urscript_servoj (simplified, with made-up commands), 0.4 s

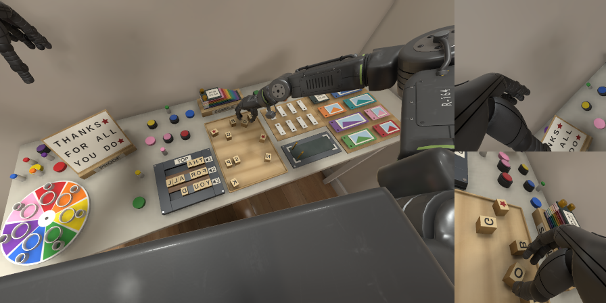R joints 96 46 -130 94 109 -17 -23, 532 -182 51, -1 1 -100, 59 81 0, 32, tips 13 17 105, 20 61 105, 5 62 105, -8 34 55, -18 33 50. L joints 148 62 -125 117 91 -71 52, 482 258 394, 0 0 -100, -100 0 0, 81, tips 13 10 103, 18 -89 104, 3 -90 105, -11 -90 102, -24 -88 86. Torso joints 738. Base. Head -13 61. Camera 118 -15 590, 47 -10 -88, -22 -98 0
right: servoj([1.6680, 0.8078, -2.2755, 1.6443, 1.8968, -0.3035, -0.3930])
right: rq_move(154)
right: set_thumb([0.013, 0.017, 0.105])
right: set_index([0.020, 0.061, 0.105])
right: set_middle([0.005, 0.062, 0.105])
right: set_ring([-0.008, 0.034, 0.055])
right: set_little([-0.018, 0.033, 0.050])
left: servoj([2.5793, 1.0884, -2.1757, 2.0456, 1.5930, -1.2459, 0.9036])
left: rq_move(0)
left: set_thumb([0.013, 0.010, 0.103])
left: set_index([0.018, -0.089, 0.104])
left: set_middle([0.003, -0.090, 0.105])
left: set_ring([-0.011, -0.090, 0.102])
left: set_little([-0.024, -0.088, 0.086])
set_torso([0.738])
set_base([0.000, 0.000, 0.0000])
set_head([-0.2184, 1.0698])

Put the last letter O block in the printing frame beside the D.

right: servoj([1.6524, 0.8123, -2.2642, 1.6361, 1.8997, -0.3043, -0.4124])
right: set_index([0.020, 0.062, 0.105])
right: set_ring([-0.008, 0.033, 0.055])
left: servoj([2.5791, 1.0875, -2.1759, 2.0455, 1.5929, -1.2461, 0.9040])
